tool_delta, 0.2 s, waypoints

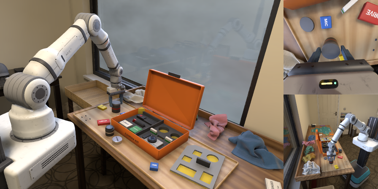R -141 580 1190, 0 100 0, -79 0 -61, 67. Camera 645, 2 39 92, 100 -5 0

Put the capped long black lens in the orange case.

R500501504500500500460
